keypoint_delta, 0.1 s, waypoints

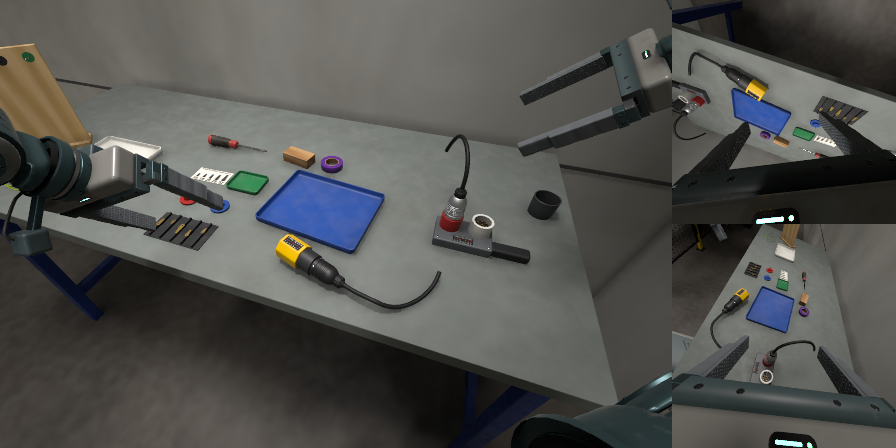R 325 258 510, -65 67 37, 32 -19 93, 128. L -257 361 392, 32 80 50, -93 36 1, 128. Camera 1385, 0 70 71, 100 0 0

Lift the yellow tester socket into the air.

R500500500501499499500499499 L579508560469521381452552505
